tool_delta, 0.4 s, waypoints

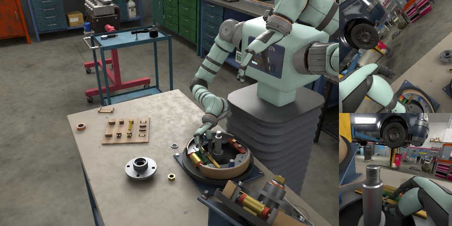R 115 738 942, 14 74 -66, -90 -17 -39, 8, tips 15 25 105, 16 53 106, 6 37 57. L 215 335 756, 0 100 -1, 84 0 54, 81, tips 13 10 103, 18 -89 104, 3 -90 105. Base. Camera 814, -2 51 86, 100 3 0

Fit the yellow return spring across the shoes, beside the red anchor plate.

R501500498500500500499t499500500i498500500m500499504 L500500500 B500500500
